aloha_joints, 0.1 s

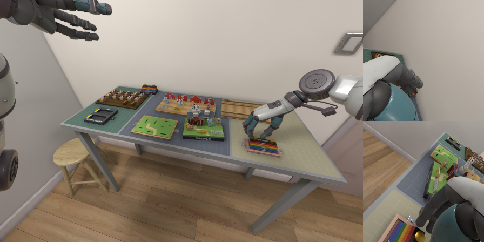R joints 134 60 -106 99 125 -60 -60, 708 -254 56, 0 0 -100, 5 100 0, 28, tips 21 34 153, 34 82 155, 9 82 154. L joints 87 48 -2 136 48 -104 133, 657 299 446, 76 -62 -21, -54 -77 33, 119, tips 21 14 152, 30 -130 154, 6 -130 154. Torso joints 333. Base. Camera 250 12 455, 78 11 -62, 14 -99 0
[1.511, 0.833, -0.028, 2.369, 0.842, -1.821, 2.314, 1.00, 0.021, 0.014, 0.152, 0.030, -0.130, 0.154, 0.006, -0.130, 0.154, 2.335, 1.052, -1.846, 1.728, 2.186, -1.051, -1.041, 0.24, 0.021, 0.034, 0.153, 0.034, 0.082, 0.155, 0.009, 0.082, 0.154, 0.333, 0.000, 0.000, 0.000]

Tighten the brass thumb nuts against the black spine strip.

[1.511, 0.834, -0.026, 2.367, 0.843, -1.819, 2.313, 1.00, 0.021, 0.013, 0.152, 0.030, -0.130, 0.154, 0.006, -0.130, 0.154, 2.289, 0.941, -1.797, 1.579, 2.292, -1.342, -1.457, 0.24, 0.021, 0.033, 0.153, 0.033, 0.083, 0.155, 0.009, 0.083, 0.154, 0.332, 0.000, 0.000, 0.000]
